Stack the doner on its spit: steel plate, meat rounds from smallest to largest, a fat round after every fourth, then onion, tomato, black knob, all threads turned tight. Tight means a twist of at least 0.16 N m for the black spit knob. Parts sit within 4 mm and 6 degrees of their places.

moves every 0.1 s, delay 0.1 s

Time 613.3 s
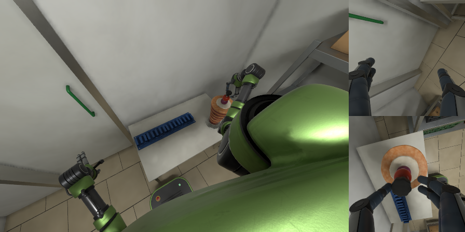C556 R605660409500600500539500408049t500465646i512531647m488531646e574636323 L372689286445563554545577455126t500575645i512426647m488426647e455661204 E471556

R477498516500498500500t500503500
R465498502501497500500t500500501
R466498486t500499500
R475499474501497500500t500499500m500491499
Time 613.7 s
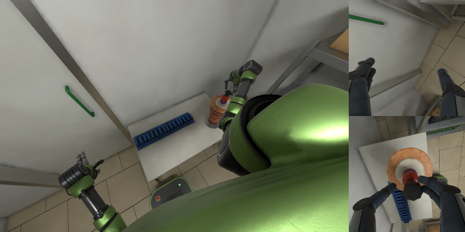C556 R597660413500600500542500409051t500468646i512537647m488537647e569637325 L372689286445563554545577455126t500575645i512426647m488426647e453661205 E471556

R492500471500498500500i500494500m500492499
R512500476500497500500i500493500m500497500
R527499488i500497500m500500501
R534499503500497500500i500499500m500501500
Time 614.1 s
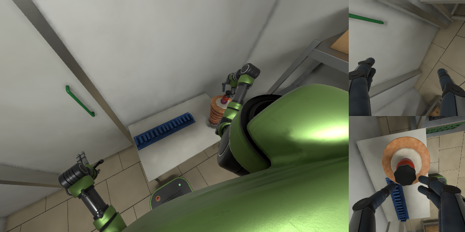C556 R597660405500600500544500410045t500468645i512531647m488530646e570640320 L372689286445564554545577455126t500575645i512426647m488426647e455661204 E471556

R529499517m500501500
R517500526499498500500t500507500i500501500
R498500525500498500500t500508499
R479498516500497500500t500503500
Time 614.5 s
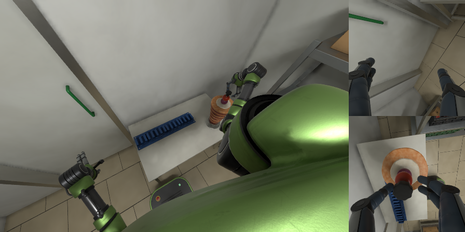C556 R604660412499600499547500412046t500468646i512531647m488531647e574634326 L372689286445563554545577455126t500575645i512426647m488426647e454661204 E471556

R468498501501497499500
R465498486500497500500t500499500
R474499476500497500500m500492499
R489499470i500495499m500491499
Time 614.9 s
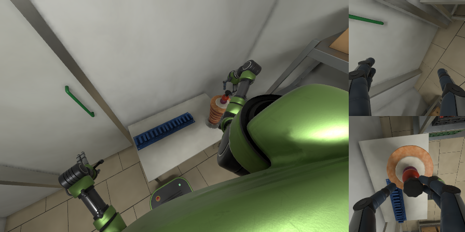C556 R596660412500600500550499413051t500468646i512537647m488535647e569637324 L372689286445563554545577455126t500575645i512426647m488426647e453661205 E471556

R509499475500498500500i500492499m500497500
R526500486500498500500
R533500502500497500500i500499500m500501500
R531500516500497500500
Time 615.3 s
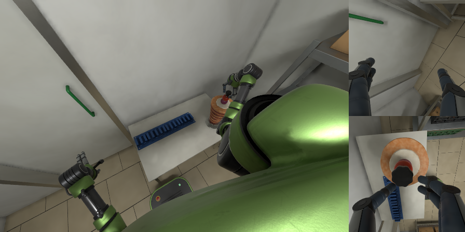C556 R599660405500600500552500415048t500465646i512530646m488530647e572639321 L372689286445564554545577455126t500575645i512426647m488426647e455661204 E471556

R525500519500498500500t500506500i500501500
R515500513t500508499
hold
Rt500501500
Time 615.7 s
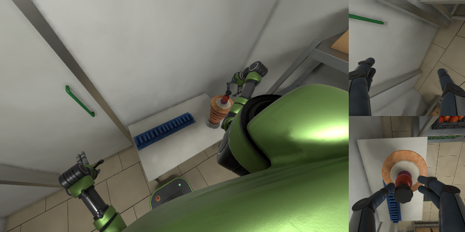C556 R606660411500600499554500416045t500468645i512531646m488531647e575633325 L372689286445563554545577455126t500575645i512426647m488426647e454661204 E471556

hold
hold
hold
hold
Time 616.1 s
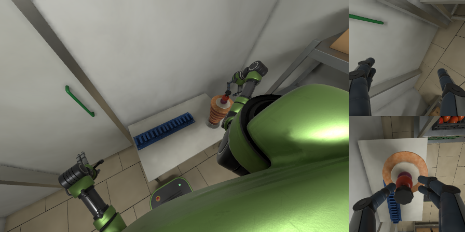C556 R606660411500600500554500416045t500468646i512531646m488531647e575633326 L372689286445563554545577455126t500575645i512426647m488426647e454661204 E471556

R491499507500499500500
R481499513500498500500
R470498508
R466498496500498500500
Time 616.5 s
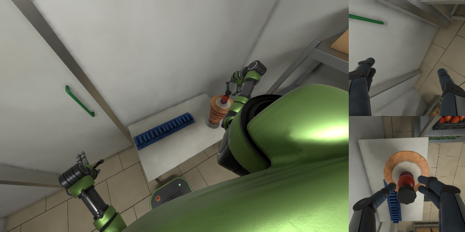C556 R601660414500600499555499417048t500468646i512531646m488535647e573633327 L372689286445563554545577455126t500575645i512426647m488426647e454661204 E471556

R469499481500497500500
R478499472m500491499
R496499472500497501500i500493499m500492499
R515499477500497501500i500492499m500498500
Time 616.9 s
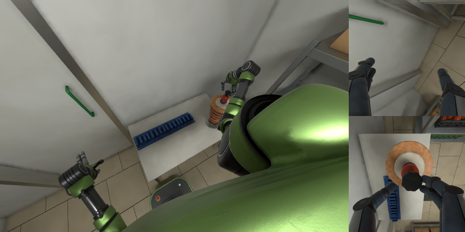C556 R594660409501600499558499418048t500468646i512535647m488532646e569639322 L372689286445563554545577455126t500575645i512426647m488426647e454661205 E471556

R530499492i500497500
R534500508500497500500
R525500523i500501500m500501500
R513500529500498499500i500501500
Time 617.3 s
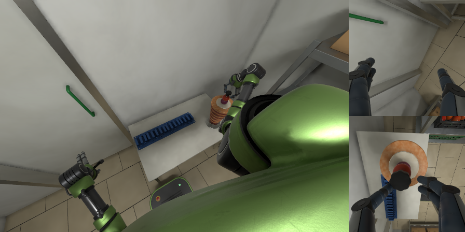C556 R603660407500600500561500420051t500462646i512530646m488530647e575635324 L372689286445564554545577455126t500575645i512426647m488426647e455661205 E471556

R493500523500498500500t500507499
R477499512500497500500t500503499
R468498495t500501500
R467498481501497500500t500499500
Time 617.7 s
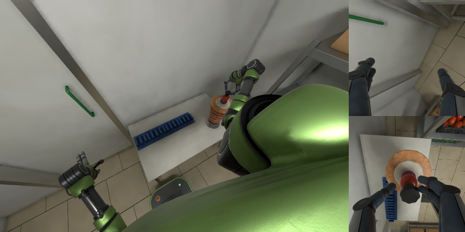C556 R600660414500600499563499422047t500469645i512531646m488536647e572632328 L372689286445563554545577455126t500575645i512426647m488426647e453661204 E471556

R479499471m500492499
R494499468500498500500m500491499
R513500477i500492499m500497500
R527499491i500496500
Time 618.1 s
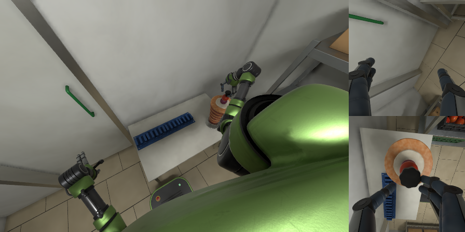C556 R595660406500600500565500424046t500468645i512533647m488530646e571639322 L372689286445564554545577455126t500575645i512426647m488426647e454661205 E471556

R532500508i500499500m500501500
R527499521m500501500
R514500527500500500500t500506499
R497500526t500508499
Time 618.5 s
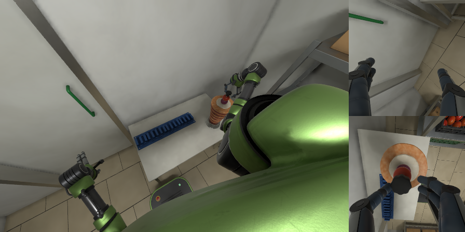C556 R604660409500600499565499424050t500463646i512530646m488531646e576632326 L372689286445564554545577455126t500575645i512426647m488426647e455661204 E471556

R479499515
R469498499t500501500
R468497483
R474499472m500493499
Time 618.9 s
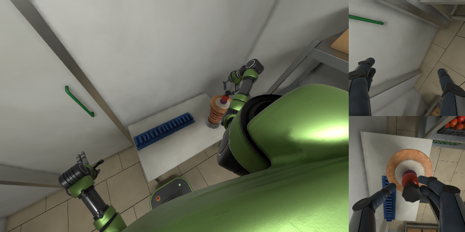C556 R598660413500600499565499424049t500469645i512531647m488539647e571634327 L372689286445563554545577455126t500575645i512426647m488426647e453661204 E471556

R490499470t500499500m500491499
R508499473i500493499
R525499487m500499500
R533500503m500501500
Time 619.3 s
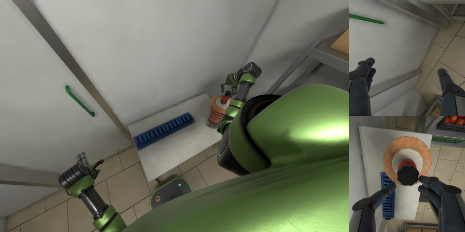C556 R597660405500600500565500424045t500468645i512531646m488530646e572638322 L372689286445564554545577455126t500575645i512426647m488426647e455661205 E471556

R528499519
R520500526
R502500525t500508499i500500501
R483500519t500506500
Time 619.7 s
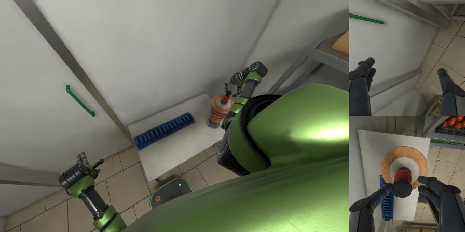C556 R605660411500600499565499424048t500466645i512531646m488531646e576631327 L372689286445563554545577455126t500575645i512426647m488426647e454661204 E471556

R470498504t500502500
R466498488t500500501
R473498474m500495500
R486499468t500499500i500499499m500490499
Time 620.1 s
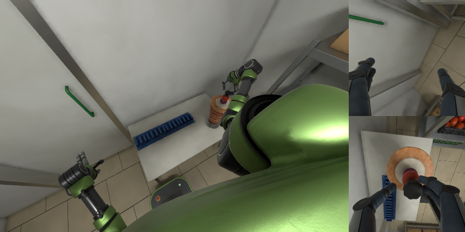C556 R597660412500600499565499424051t500469646i512535648m488537647e570635326 L372689286445563554545577455126t500575645i512426647m488426647e453661204 E471556

R504499473i500493499
R521500483i500494499m500498500
R531500500i500498500m500501500
R531499515
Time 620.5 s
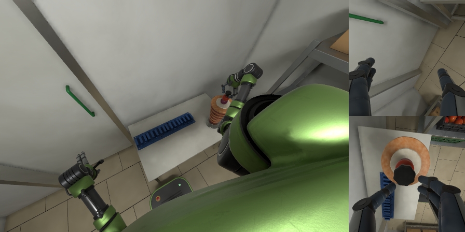C556 R599660405500600500565500424045t500468645i512531647m488530646e573637322 L372689286445564554545577455126t500575645i512426647m488426647e455661205 E471556

R520499526i500501500
R506500529t500508500
R487500520t500507499
R474498507t500502500
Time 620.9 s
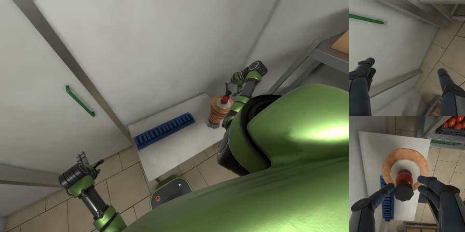C556 R603661414499600499565499424045t500469646i512531647m488531646e575631328 L372689286445563554545577455126t500575645i512426647m488426647e454661204 E471556

R468498489
R469498477t500499500m500496500
R483499470t500499500m500491499
R500499470i500494499m500493499
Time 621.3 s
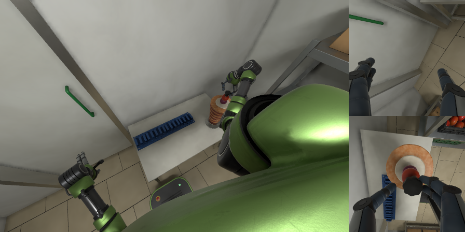C556 R595660410500600500565499424050t500469645i512537647m488534647e570637324 L372689286445563554545577455126t500575645i512426647m488426647e453661204 E471556

R518499481i500492499m500498500
R529500493i500497499
R525499501i500499500m500501500
Ri500501500
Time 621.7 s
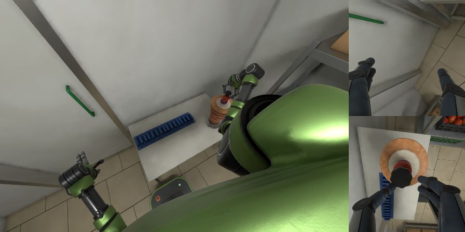C556 R600660405500600500565500424049t500464646i512530646m488530647e574637323 L372689286445563554545577455126t500575645i512426647m488426647e455661205 E471556

Rt500507499
R505500497t500511499
Rt500513499
Rt500514498
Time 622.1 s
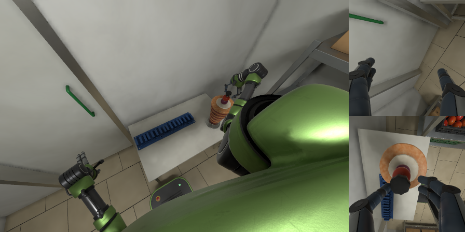C556 R603660406500600500566500424055t500459646i512531646m488531646e575636322 L372689286445564554545577455126t500575645i512426647m488426647e455661204 E471556

Rt500516498
R505500498t500518498
R511500505t500520497
R513500514t500521497
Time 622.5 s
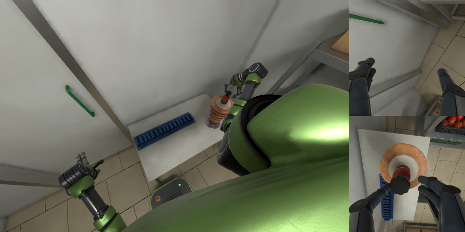C556 R603660406500600500566500424054t500460646i512531646m488531646e575635323 L373689286445564554545577455126t500575645i512426647m488426647e455661204 E471556

R507500521t500521496
R495500522t500519496
R479499513t500513497
R469499500t500499500
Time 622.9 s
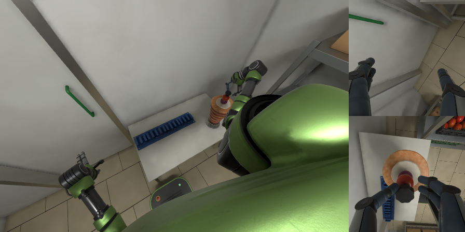C556 R603661413500600499565500424034t500480643i512531646m488531646e575631328 L372689286445563554545577455126t500575645i512426647m488426647e454661204 E471556

R467498484t500489503
R473499474t500487503m500495500
R489499469t500490502i500498500m500492499
R506499473i500493500m500496500
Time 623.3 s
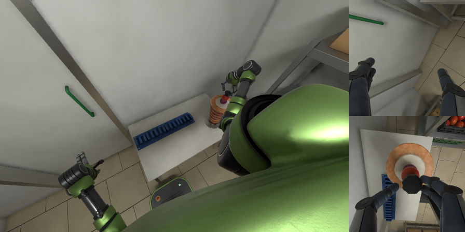C556 R595660409500600500565499424046t500471645i512537647m488533647e569638323 L372689286445563554545577455126t500575645i512426647m488426647e454661204 E471556

R523499485m500499500
R529499497i500498500
R522499502
Ri500501500
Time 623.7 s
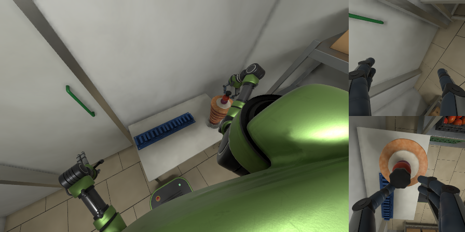C556 R600660405499600499566500425050t500463646i512530647m488530647e574637323 L372689286445563554545577455126t500575645i512426647m488426647e455661205 E471556

Rt500507500
R507500499t500510499
Rt500512499
Rt500514498
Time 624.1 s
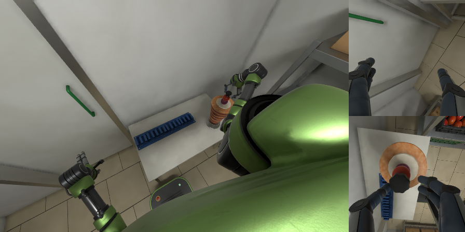C556 R602660406499600499566500425054t500459646i512531647m488530647e575636323 L373689286445564554545577455126t500575645i512426647m488426647e455661204 E471556

Rt500516498
Rt500517498
Rt500519497
Rt500520497
Rt500510498i500498500m500498500
R502500502t500502499i500490500m500490500
R496500509t500507498i500495499m500496499
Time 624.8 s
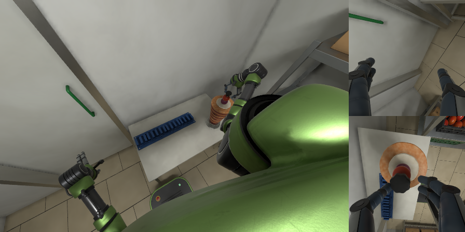C556 R602660406499600500566500425053t500460646i512530647m488530647e575636323 L373689286445564554545577455126t500575645i512426647m488426647e456661204 E471556

R494500512t500520496i500488497m500489497
R494500509t500532490i500482493m500483493
Rt500534487i500478491m500478491
Rt500528489i500482493m500482493
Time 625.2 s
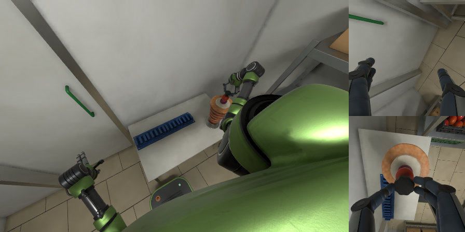C556 R600661409500600499565499424032t500471643i512520645m488520644e573635325 L372689286445563554545577455126t500575645i512426647m488426647e454661204 E471556

Rt500531488i500476491m500476491
hold
hold
Ri500475490m500475491
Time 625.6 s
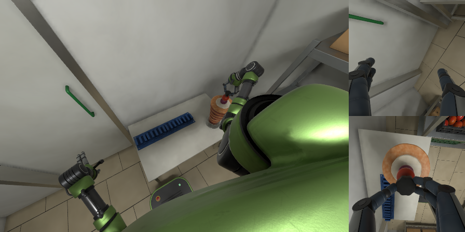C556 R600661409500600499565499424031t500473643i512521645m488521645e573635325 L372689286445563554545577455126t500575645i512426647m488426647e454661204 E471556

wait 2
R499498499501503500500
R499498499501506500500
R498498499501509500500
R498498499501510500500
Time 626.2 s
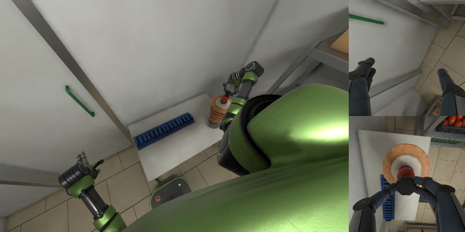C556 R600661409501600499563499422031t500473643i512521645m488521645e572635325 L372689286445563554545577455126t500575645i512426647m488426647e454661204 E471556

R498498499501510501500
R499498499501509501500
R499498499501508501500
R499498499501506500500
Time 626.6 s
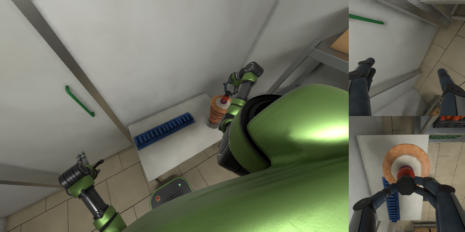C556 R600661409500600499555499416031t500473643i512521645m488521645e571636324 L372689286445563554545577455126t500575645i512426647m488426647e454661204 E471556

R498498499501505500500
R498498499501504500500
R499498499501504500500
R499498499501504500500
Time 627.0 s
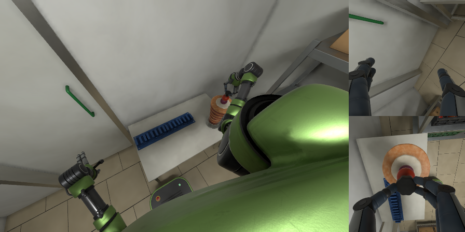C556 R599661409500600499550499414031t500473643i512521645m488521645e571637324 L372689286445563554545577455126t500575645i512426647m488426647e454661204 E471556

R499498499501504500500t500529488m500474489
R499499498500499500500
hold
hold
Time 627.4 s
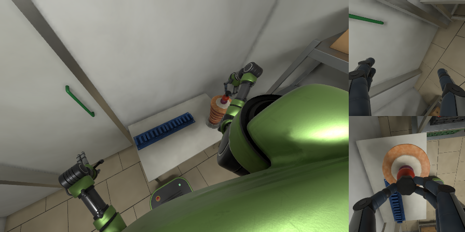C556 R600661409501600499550499413031t500473643i512521645m488521645e571637324 L372689286445563554545577455126t500575645i512426647m488426647e454661204 E471556

hold
hold
R499492499t500515496i500487496m500486496
R499483499t500501500i500499500m500499500
R499469499t500499500i500501500m500501500
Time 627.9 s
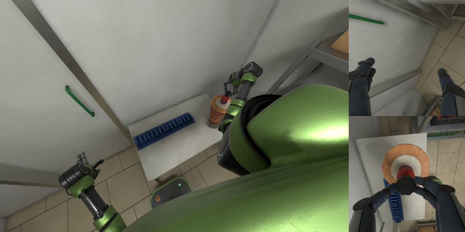C556 R600660409500600498550498414032t500472644i512521646m488521646e571637324 L372689286445563554545577455126t500575645i512426647m488426647e454661204 E471556

R501457496502500501500t500498500i500502500m500502500
R509458486505499503500t500493500i500509500m500508500
R521467476508498506500t500484501i500519501m500519501
R533486467508500507500t500477502i500526501m500526501
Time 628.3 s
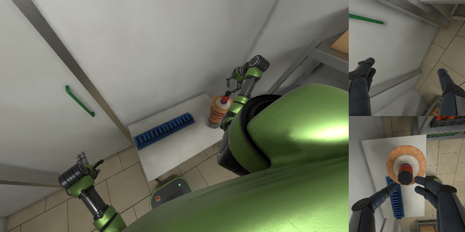C556 R602647407498600503551504414045t500466644i512529646m488528646e575634324 L372689286445564554545577455126t500575645i512426647m488426647e455661204 E471556

R540506461506503506500t500479502i500524501m500524501
R541522460502505503500t500488501m500516500
R539531460499504500500
R536536462497502497500
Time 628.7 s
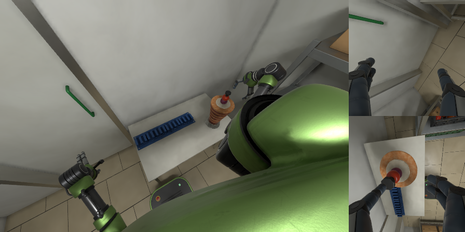C556 R615651395493599508548510413088t500447646i512552647m488552647e580639316 L372689286445563554545577455126t500575645i512426647m488426647e454661205 E471556

R534539462495500496500
R531539463495499495500
R529537465494498496500
R523531470495498496500
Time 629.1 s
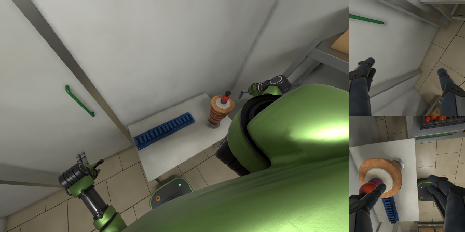C556 R626665383498600503548503413089t500447646i512552647m488552646e581642308 L372689286445563554545577455126t500575645i512426647m488426647e454661205 E471556

R517523477496498497500t500499500
R509513486
hold
hold
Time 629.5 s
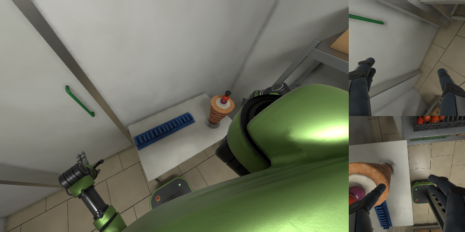C556 R631671378500600499550499413089t500446646i512552647m488552646e581644306 L372689286445563554545577455126t500575645i512426647m488426647e454661205 E471556

hold
hold
hold
hold
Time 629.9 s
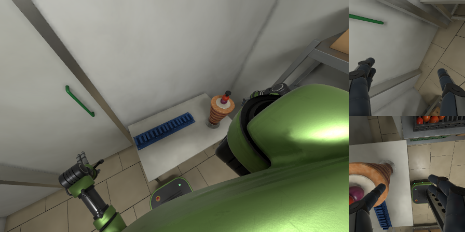C556 R631671377500600499550499413089t500446646i512552647m488552646e581644306 L372689286445563554545577455126t500575645i512426647m488426647e454661205 E471556

hold
hold
hold
hold
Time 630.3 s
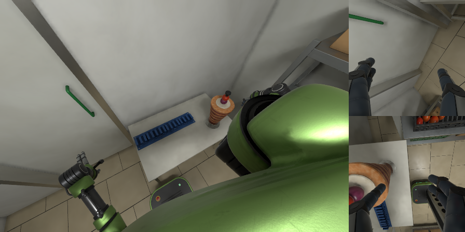C556 R631671378500600499550499413089t500446646i512552647m488552646e581644306 L372689286445563554545577455126t500575645i512426647m488426647e454661205 E471556

done
